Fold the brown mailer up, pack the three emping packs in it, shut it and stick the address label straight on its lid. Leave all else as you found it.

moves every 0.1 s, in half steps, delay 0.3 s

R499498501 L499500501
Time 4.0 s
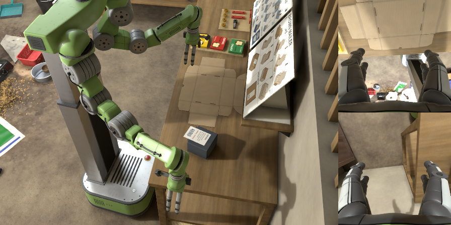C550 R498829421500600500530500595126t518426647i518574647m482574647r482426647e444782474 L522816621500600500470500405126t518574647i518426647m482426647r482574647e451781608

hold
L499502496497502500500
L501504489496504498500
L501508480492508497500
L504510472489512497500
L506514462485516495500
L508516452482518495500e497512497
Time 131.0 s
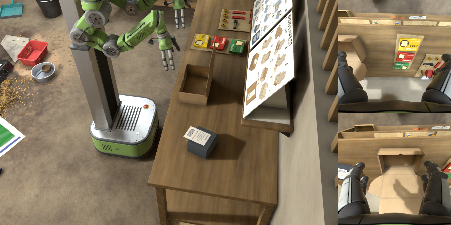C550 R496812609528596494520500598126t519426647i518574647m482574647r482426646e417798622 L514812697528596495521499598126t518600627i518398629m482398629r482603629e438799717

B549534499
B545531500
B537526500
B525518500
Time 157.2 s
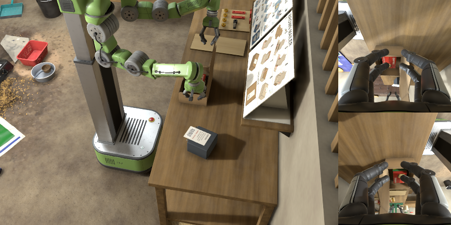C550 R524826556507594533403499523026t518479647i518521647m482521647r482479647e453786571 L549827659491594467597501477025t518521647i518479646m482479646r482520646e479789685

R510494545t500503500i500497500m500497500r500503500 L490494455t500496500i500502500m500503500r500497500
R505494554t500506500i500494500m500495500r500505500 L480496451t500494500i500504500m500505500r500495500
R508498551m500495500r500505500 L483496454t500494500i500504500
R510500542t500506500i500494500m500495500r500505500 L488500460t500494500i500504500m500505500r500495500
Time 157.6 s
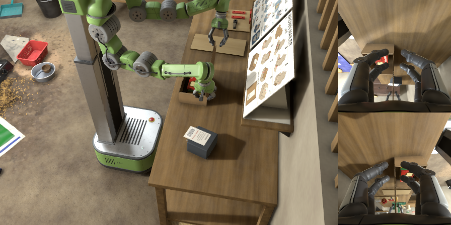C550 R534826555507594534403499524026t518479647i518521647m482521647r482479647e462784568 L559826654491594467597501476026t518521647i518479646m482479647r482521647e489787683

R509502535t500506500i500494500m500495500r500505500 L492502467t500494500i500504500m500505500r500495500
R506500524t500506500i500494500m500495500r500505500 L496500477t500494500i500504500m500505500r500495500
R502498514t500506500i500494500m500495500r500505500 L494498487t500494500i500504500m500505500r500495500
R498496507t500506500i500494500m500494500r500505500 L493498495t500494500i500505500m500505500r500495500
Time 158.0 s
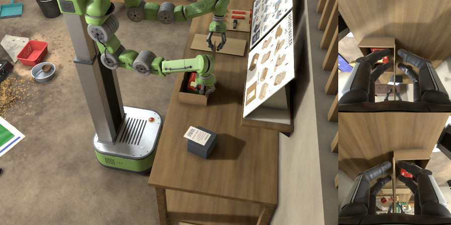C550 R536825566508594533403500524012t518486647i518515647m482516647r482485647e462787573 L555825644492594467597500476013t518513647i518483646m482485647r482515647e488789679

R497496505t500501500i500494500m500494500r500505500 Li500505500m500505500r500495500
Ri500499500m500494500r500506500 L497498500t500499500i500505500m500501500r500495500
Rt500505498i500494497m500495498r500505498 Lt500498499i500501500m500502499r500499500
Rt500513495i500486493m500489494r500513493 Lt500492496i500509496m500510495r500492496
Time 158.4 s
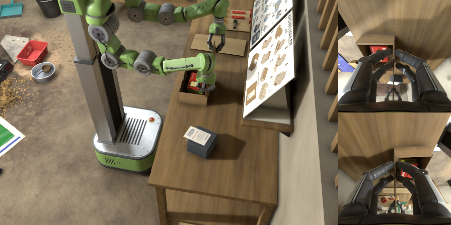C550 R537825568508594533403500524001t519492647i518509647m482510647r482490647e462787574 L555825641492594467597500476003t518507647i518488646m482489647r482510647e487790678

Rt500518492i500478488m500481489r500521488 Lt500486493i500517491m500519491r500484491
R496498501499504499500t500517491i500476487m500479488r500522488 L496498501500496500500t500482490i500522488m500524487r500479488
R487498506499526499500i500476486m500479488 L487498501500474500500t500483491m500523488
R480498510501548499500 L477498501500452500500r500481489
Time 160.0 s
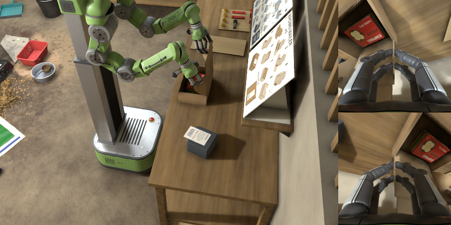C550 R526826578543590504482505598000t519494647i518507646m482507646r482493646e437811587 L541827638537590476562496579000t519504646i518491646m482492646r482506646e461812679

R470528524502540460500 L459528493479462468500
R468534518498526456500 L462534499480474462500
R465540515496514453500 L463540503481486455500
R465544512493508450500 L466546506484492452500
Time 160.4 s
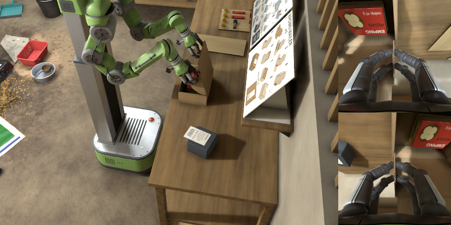C550 R521830583559579486521501598000t519494647i518507646m482507646r482494646e421819592 L534830635559580484527499596000t519504646i518491646m482492646r482506646e447820682

R470546508490504450500 L470548508486498451500
R473548505489500451500 L473548508487500452500
R478548506489498454500 L477548507487500455500
R481544506488498460500t500513494i500482492m500483492r500514493 L481546503490502461500
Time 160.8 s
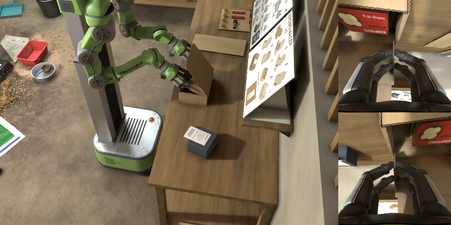C550 R516836585577559478530497595000t519494647i518507646m482507646r482494646e395824589 L528836636579559484518503598000t518504646i518491646m482492646r482505646e429825698

R488530508494498476500t500504498i500494498m500494498r500505498 L487532501494502476500
Rt500499500i500501500m500501500r500499500
R500500500500500497500t500499500m500502500
R500500500t500499500i500502500m500502500r500499499
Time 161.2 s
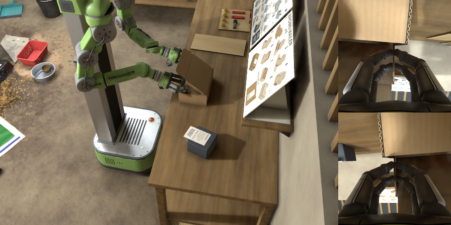C550 R511845586592528474528495596000t519494647i518507647m482508646r482494646e380821582 L524845637594528480520505598000t518504646i518491646m482492646r482505646e422824713

R500500500t500498500i500502500m500503500r500499499
Rt500495499i500505499m500506500r500495499
Rt500488499i500510500m500511500r500488500
Rt500486498i500512500m500511500r500486500 L500500500499500499500
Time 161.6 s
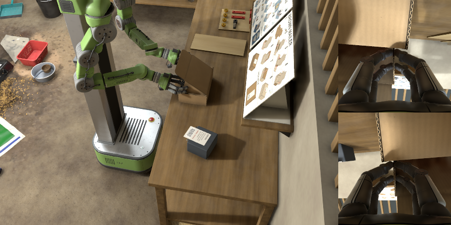C550 R511846587593526475528494596002t519491647i518509647m482510646r482491647e379821581 L523846637594526480520506598000t518504646i518491646m482492646r482505646e422824714

Rt500489499m500507500r500491500
Rt500497500r500496500
Rt500502501m500501500
hold
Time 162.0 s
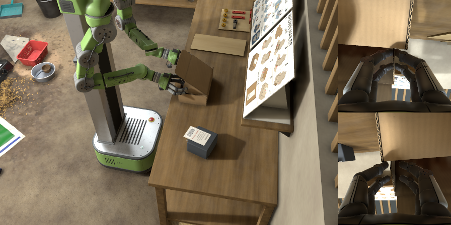C550 R511846587593526475528494596025t519477646i518519647m482520646r482479646e379821581 L523846637594526479520506598000t518504646i518491646m482492646r482505646e422824714

hold
hold
hold
R497500500
R493498501
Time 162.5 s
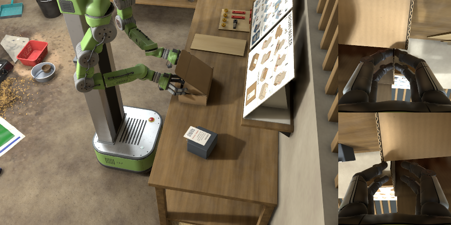C550 R511846587593526475528494596028t519478647i518522647m482522647r482478646e379821581 L523846637594526479520506598000t518504646i518491646m482492646r482505646e422824714

R483494505
R452486516
R419478526497500500500
R406472530487494503500
R413472532474488507500 L501500499
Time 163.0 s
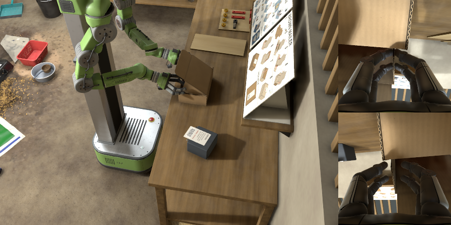C550 R509845587593526475528494596028t519478647i518522647m482522647r482478646e378820580 L523846637594526479520506598000t518504646i518491646m482492646r482505646e422824714

R430472536452480513500
R445472541435474517500
R462470542427472520500
R479466543425470518500
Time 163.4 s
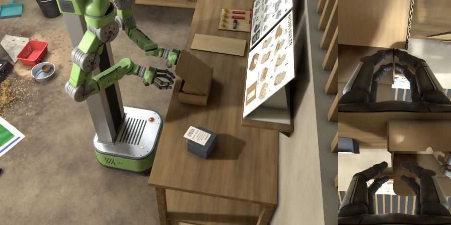C550 R490839594594527477522508597028t519478647i518522647m482522647r482478646e377812556 L523846637594526480520506598000t518504646i518491646m482492646r482505646e422824714

R498458540424470520500
R515452538425470521500
R528448534425470521500
R535446533427470520500
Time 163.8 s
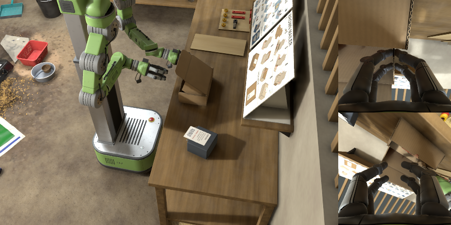C550 R483833602594529483497557582028t519478647i518522647m482522647r482478646e397809540 L523846637594526479520506598000t518504646i518491646m482492646r482505646e422824714

R538446533428470518500
R535450530435472517500
R523466520457480512500
R511484509478490506500
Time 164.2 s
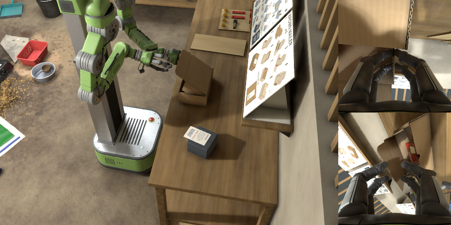C550 R489822609593534486473588539028t519478647i518522647m482522647r482478646e394813550 L523846637594526480520506598000t518504646i518491646m482492646r482505646e422824714

Lt500484491r501482490
hold
hold
hold
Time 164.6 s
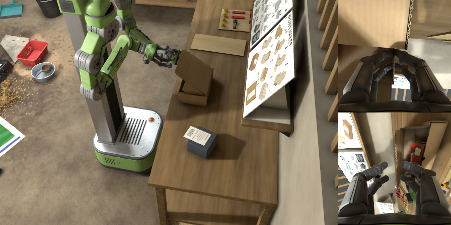C550 R493816613592538487464593511028t519478647i518522647m482522647r482478646e395816559 L523846637594526479520506598000t518504646i518491646m482492646r482505646e422824714

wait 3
R503500500
hold
R500500500
hold
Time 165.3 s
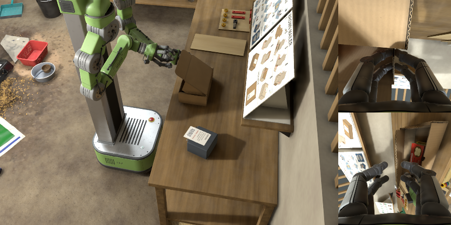C550 R493816613592537487464593511028t519478647i518522647m482522647r482478646e395816559 L523846637594526479520506598000t518504646i518491646m482492646r482505646e422824714

R503502500
R517508495
R533516492500500497500t500503500i500497500m500497500r500502501
R537520491499500496500t500505500i500495500m500495500r500504501
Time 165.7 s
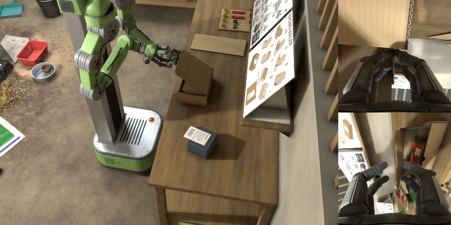C550 R493817612592537487464593511028t519478647i518522647m482522647r482478646e395816559 L523846637594526479520506598000t518504646i518491646m482492646r482505646e422824714

R533520492499500496500t500505500i500495500
R527518495500500494500t500505500i500495500m500495500r500506500
R522518494500500494500t500505500i500495500m500495500r500506500 Lt500488493i501516492m501517491r501487493
R516514497499498493500t500505500i500495500m500495500r500506500 Lt500496498i500506498m500506498r500495498
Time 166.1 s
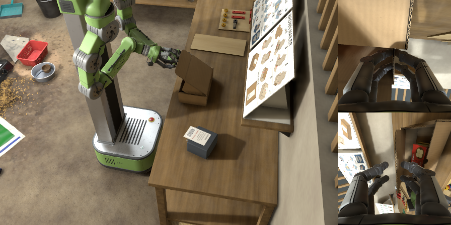C550 R498819611592536487465593511024t519480647i518520647m482520647r482479647e391817564 L523846637594526479520506598000t518504646i518491646m482492646r482505646e422824714

R510508496t500505500i500494500m500495500r500506500 Lt500501500i500499500m500499500r500501500
R506504498499500496500t500505500i500494500m500495500r500506500 Lt500501500m500499500r500501500
R503502500t500505500i500494500m500495500r500506500 Lt500501500i500498500m500499500r500502500
R500502500500500497500t500505500i500499500m500495500r500506500 Lt500501500i500498500m500498500r500502500
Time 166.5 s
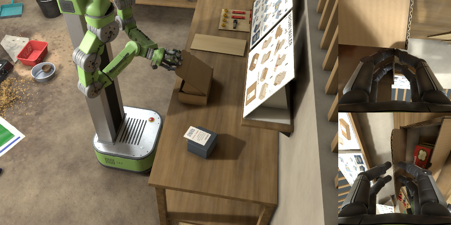C550 R503823610594532487469595511011t519487647i518514647m482514647r482486647e389818567 L523846637594526479520506598000t518505646i518491646m482492646r482506646e422824714

R500500500500500497500t500501500m500495500r500505500 L500500500t500506499i500494500m500495499r500505500
Rt500504498i500493497m500494497r500507497 L491496502t500514499i500488500m500489499r500511500
R500500500500500497500t500510494i500483492m500486492r500514492 L477492507t500520499i500484501m500485500r500516501
Rt500516491i500477488m500478487r500522486 L453484523503502503500t500521499i500481501m500482501r500519501
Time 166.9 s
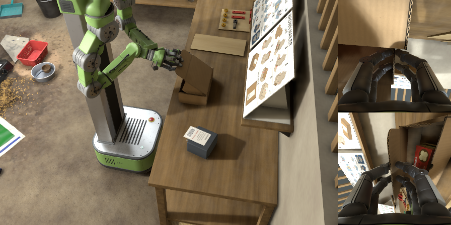C550 R504823610595530487471595510002t519492647i518509647m482509647r482491648e389819567 L523846637594526480520506598003t518508647i518489646m482489647r482508646e422824714

R500500500500500497500t500516492m500478488r500523487 L442478543504502507500t500517500i500481500m500481500r500520500
L466480570509504513500i500486500m500486500r500515500
Rr500522488 L502486589513506521500i500493500m500492500
L530482575513504526500i500499500
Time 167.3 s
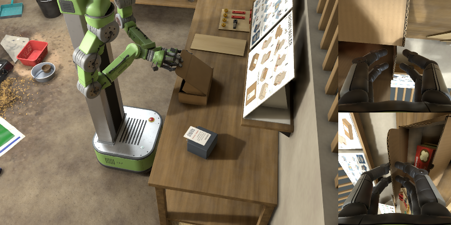C550 R504824610595528487473596510000t519493646i518507646m482507646r482493646e389819567 L519844639594527479520505598038t518528646i518474647m482475647r482523647e421822719

L547474544511500530500
L560472522511502536500t500502500i500499500m500498500r500502500
R501500499e500502500 L572476506513504545500t500508500i500493500m500493500r500508500e582530384
L586474491515504553500t500513500i500488500m500488500r500513500
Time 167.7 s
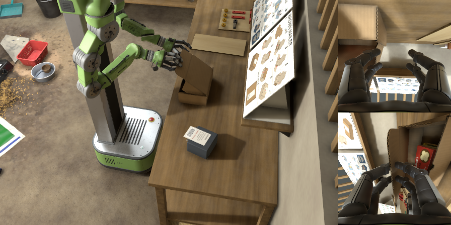C550 R504824610595528487473596510000t519493646i518507646m482507646r482494646e389819567 L515842653590539479523501597060t518537646i518461647m482462647r482537647e405815720

L595474477515502559500t500516501i500484500m500484500r500517500
L597480462513500560500t500518501i500482500m500482500r500518500
L595484448515500559500t500515500i500485500m500485500r500515500
L592490437515500559500r500509499
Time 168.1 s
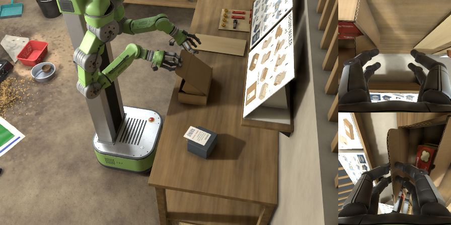C550 R504823610595528487474596510000t519493646i518507646m482507646r482494646e389819567 L531837657572567483524499597073t518545646i518456647m482456647r482544647e419821696

L581498428512500553500
L557510417510500542500
L530524407508500530500t500499500
L507536397506500522500
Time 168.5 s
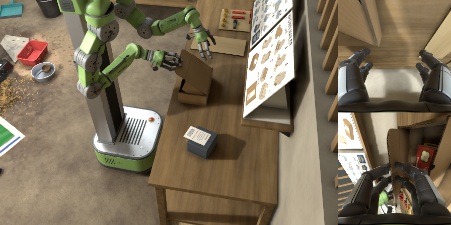C550 R504823610595528487473596510000t519493646i518507646m482507646r482494646e389819566 L550834647538592491524500597111t518564647i518437647m482437647r482563647e463813678

L495540392503500516500
L491544390502500514500
L490548402501500513500
L488556436501500507500
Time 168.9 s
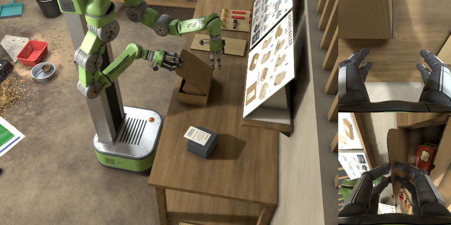C550 R504823610595528487473596510000t519493646i518507646m482507646r482494646e389819566 L558838629515599497524499597112t518564647i518436647m482436647r482564646e484800665

L486558472500500503500
L483548496
L483532505
Rt500516491i500480490 L487518506
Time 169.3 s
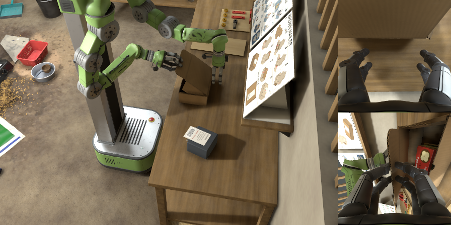C550 R504823610595528487473596510000t519493646i518507646m482507646r482494646e389819566 L557847610505600499524499597112t518564647i518436647m482436647r482564646e491795653

L493508504
hold
hold
L499500501
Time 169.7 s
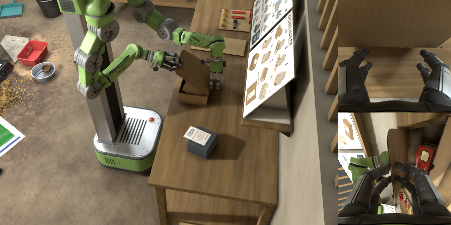C550 R504824609595528487473596510000t519493646i518507646m482507646r482494646e389819566 L555854609505600499524500597112t518564647i518436647m482436647r482564646e488799654

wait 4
R497498503
hold
hold
R491514505497500487500
R483530507493500477500
R480540507490500471500
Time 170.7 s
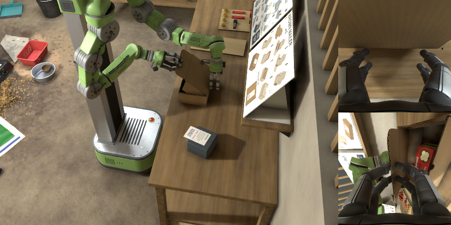C550 R504823610595528487473596510000t519493646i518507646m482507646r482494646e389819566 L555855609505600499524500597112t518564647i518436647m482436647r482564646e488799654

R484540506489500472500
R490540506489498478500
R498538504488498484500
R513528499488498492500
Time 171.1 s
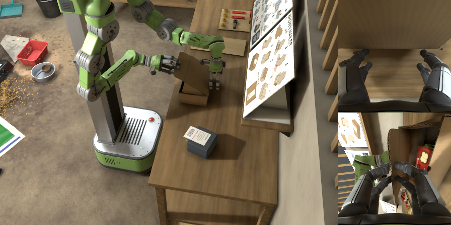C550 R501829610598512486488599505000t519493646i518507646m482507646r482493646e389818561 L554855609505600499524500597112t518564647i518436647m482436647r482564646e488799654

R526518496487500498500m500481490r500523487
R536510492489500499500 Li500500499
R543510491489502499500t500511495i500483492m500486493r500519491
R540512491496506498500t500504499i500495499m500496499r500508498
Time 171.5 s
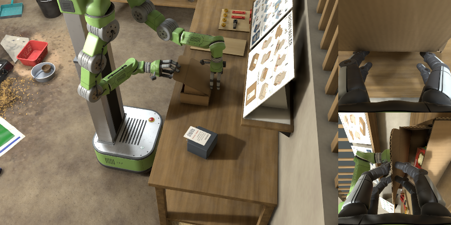C550 R502835610599502487498600497000t519494646i518507646m482505645r482492646e390820561 L556854609506600499523499597111t518564647i518436647m482436647r482564646e488799654

R531510496504510499500t500499500i500501500m500501500r500501500
R516508500510514502500i500500499m500499499r500499500 Li500498499
R508506500511514503500t500498500i500500498m500499498r500499500 Lt502500499
R504506499509510508500t500498500i500500498m500499498r500499500
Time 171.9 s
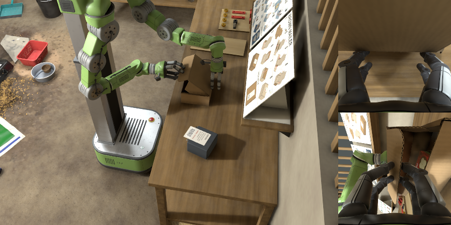C550 R508836609599499484500600493000t519493646i518509647m482508647r482491646e390822567 L556854609506600499522499598111t518564647i518437647m482436647r482564646e489799654

R503506500508506512500t500494500i500504499m500503498r500495500 Lt501500500
R503508500506504516500t500487500i500511499m500511499r500489500
R501508499505502517500t500479501i500519500m500519500r500483500
R500508500504500520500t500477500m500518501r500481499
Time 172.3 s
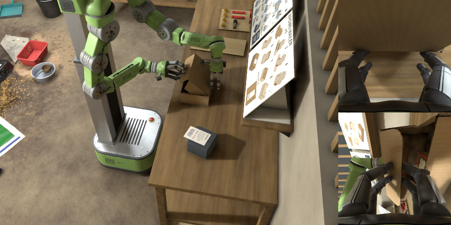C550 R509837609597502477498600499005t519491646i518511646m482510646r482487647e394824570 L555855609506600499523499597111t519564646i518436646m482436647r482564646e488799654

R499506501506500522500t500481500i500510501m500511501r500486499
R499504501506500524500r500492499 Li500499500
R499504501505500527500t500503500i500495500m500495500r500505500
R499506501507500529500t500512499i500490498m500490498r500515499
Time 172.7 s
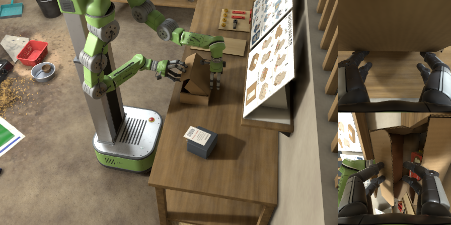C550 R509839609596513477487599503040t519470646i518527646m482526646r482469647e394823570 L555855609506600499523499597112t519564647i518436646m482436647r482564646e488799654

R499506501508500530500 Li500499500
R496506501507500532500t500509500m500495499r500514499
R496506501508500533500t500506500i500497499m500497499r500512499
R497506503508502533500t500498502i500509502m500509502r500499502 Lt500501500
